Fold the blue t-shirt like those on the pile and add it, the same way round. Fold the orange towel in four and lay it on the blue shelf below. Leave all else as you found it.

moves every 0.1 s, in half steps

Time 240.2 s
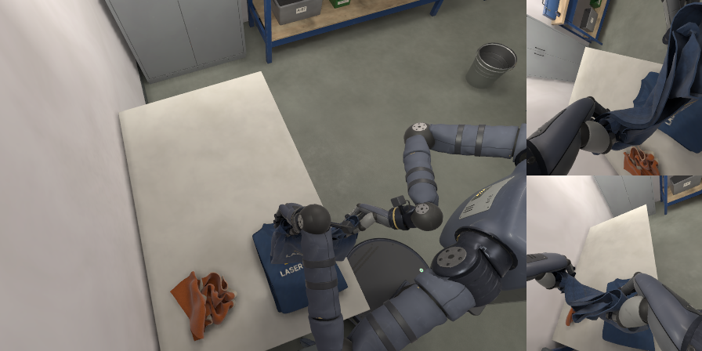C564 R550724311428549451470542586002t513535626i522551626m509553628r487548622l472549610e616713386 L509723310469589466504466406000t514458623i520443627m504443626r487451622l472450610e534698234

B500500569
B500500563
B500500557
B500500551
B500500544
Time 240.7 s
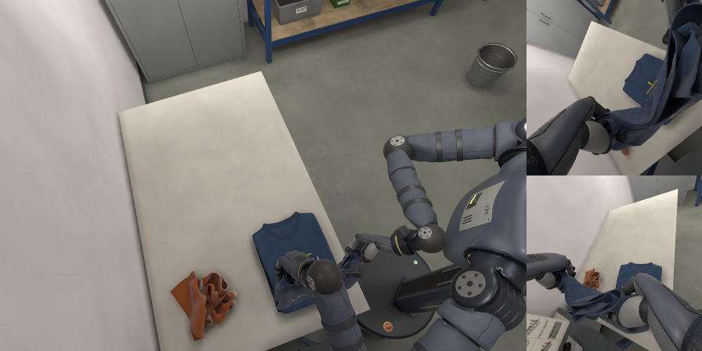C564 R551724288440549436452542577002t513535626i522551626m509553628r487548622l472549610e597713375 L511723277477589460525466409000t513458623i520443627m504443626r487451622l472450610e553698208

L501498504 B500500536
R501500504 B500500527
B500500518
B500500509
L500498503
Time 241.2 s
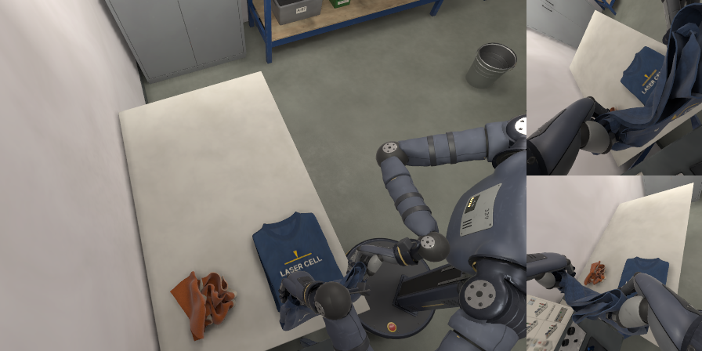C564 R553724281446549432446542573002t513535626i522551626m509553628r487548622l472549610e591713370 L514723267481589459532466412000t513458623i520443627m504443626r487451622l472450610e562698199

hold
L500500503
L501500501
hold
hold
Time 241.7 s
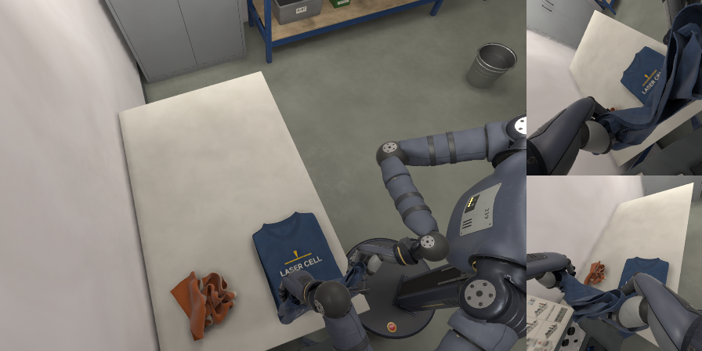C564 R553724281445549432446542573002t513535626i522551626m509553628r487548622l472549610e591713370 L514723267480589459532466412000t513458623i520443627m504443626r487451622l472450610e562698200

hold
hold
hold
hold
hold
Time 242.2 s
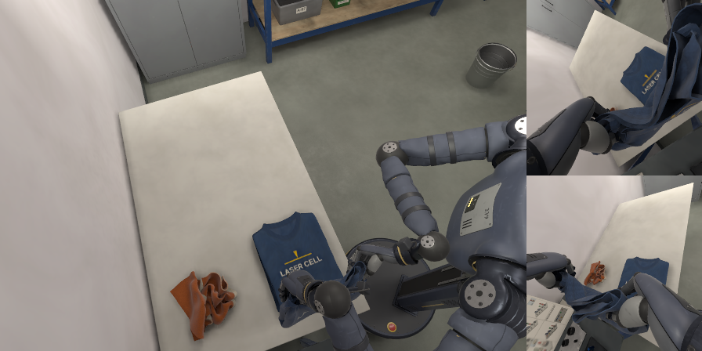C564 R553724281445549432446542573002t513535626i522551626m509553628r487548622l472549610e591713370 L514723267480589459532466412000t513458623i520443627m504443626r487451622l472450610e562698200

hold
hold
hold
hold
hold
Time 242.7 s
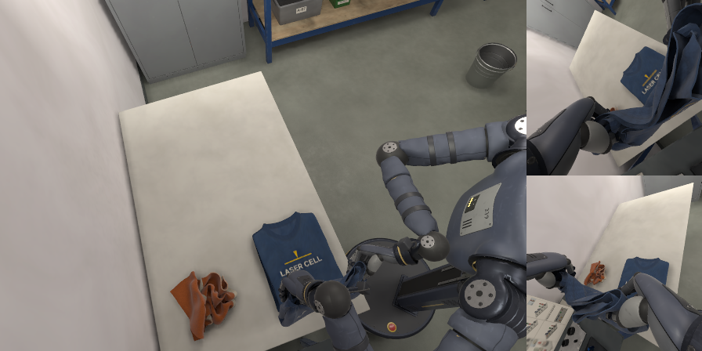C564 R553724281445549432446542573002t513535626i522551626m509553628r487548622l472549610e591713370 L514723267480589459532466412000t513458623i520443627m504443626r487451622l472450610e562698200

hold
hold
hold
hold
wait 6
R501502501 L500500500
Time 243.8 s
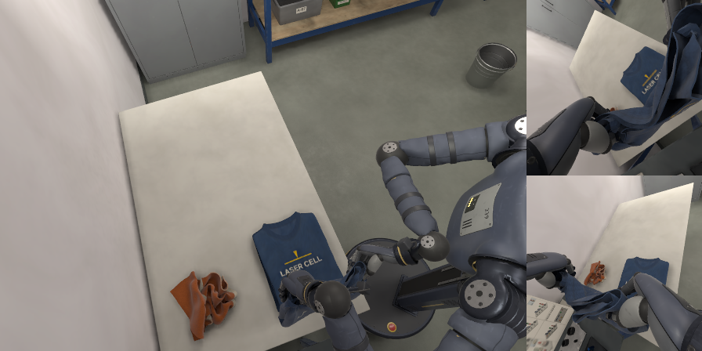C564 R553724281445549432446542573002t513535626i522551626m509553628r487548622l472549610e591713370 L514723267480589459532466412000t513458623i520443627m504443626r487451622l472450610e562698200

R501510501e500512500 L500510500e500512500
R500526500e500528500 L501526501e500528500
R500542500e500540500 L501542501e500540500
R500550500e501546501 L500550500e501544499
R500550500e501548501 L500550500e503544497
